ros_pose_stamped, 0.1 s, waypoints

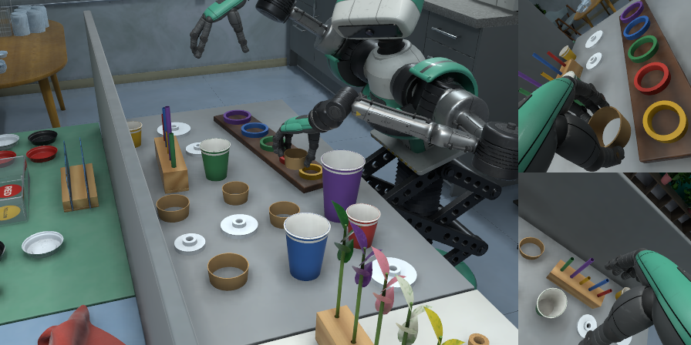R 585 0 1109, 0 0 -100, 100 0 0, 96, tips 15 -12 123, 21 106 124, 4 106 125, -13 107 122, -28 104 102. L 445 150 876, 9 -14 -99, -43 89 -17, 52, tips 16 -13 125, 21 -80 126, 4 -80 125, -12 -75 122, -27 -77 110. Base. Camera 922 1284 1495, -28 -83 -48, -95 32 0
right_pose: {position: {x: 0.5853, y: 0.0002, z: 1.1088}, orientation: {x: -0.707, y: -0.707, z: 0.000, w: 0.000}}
right_gripper: {position: 0.0960}
right_thumb: {thumb_x: 0.0149, thumb_y: -0.0120, thumb_z: 0.1231}
right_index: {index_x: 0.0211, index_y: 0.1056, index_z: 0.1242}
right_middle: {middle_x: 0.0039, middle_y: 0.1063, middle_z: 0.1253}
right_ring: {ring_x: -0.0125, ring_y: 0.1067, ring_z: 0.1216}
right_little: {little_x: -0.0281, little_y: 0.1044, little_z: 0.1022}
left_pose: {position: {x: 0.4451, y: 0.1504, z: 0.8762}, orientation: {x: -0.221, y: 0.972, z: -0.080, w: 0.026}}
left_gripper: {position: 0.0525}
left_thumb: {thumb_x: 0.0156, thumb_y: -0.0127, thumb_z: 0.1247}
left_index: {index_x: 0.0209, index_y: -0.0799, index_z: 0.1255}
left_middle: {middle_x: 0.0041, middle_y: -0.0805, middle_z: 0.1254}
left_ring: {ring_x: -0.0124, ring_y: -0.0747, ring_z: 0.1217}
left_little: {little_x: -0.0273, little_y: -0.0772, little_z: 0.1095}
base: {forward: 0.0000, left: 0.0000, turn_left: 0.000}

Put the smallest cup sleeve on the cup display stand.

right_pose: {position: {x: 0.5853, y: 0.0003, z: 1.1086}, orientation: {x: -0.707, y: -0.707, z: 0.000, w: 0.000}}
left_pose: {position: {x: 0.3900, y: 0.1246, z: 0.8522}, orientation: {x: -0.130, y: 0.988, z: -0.084, w: 0.016}}
left_gripper: {position: 0.0376}
left_thumb: {thumb_x: 0.0152, thumb_y: -0.0163, thumb_z: 0.1245}
left_index: {index_x: 0.0208, index_y: -0.0786, index_z: 0.1254}
left_middle: {middle_x: 0.0040, middle_y: -0.0793, middle_z: 0.1253}
left_ring: {ring_x: -0.0125, ring_y: -0.0754, ring_z: 0.1217}
left_little: {little_x: -0.0275, little_y: -0.0789, little_z: 0.1093}
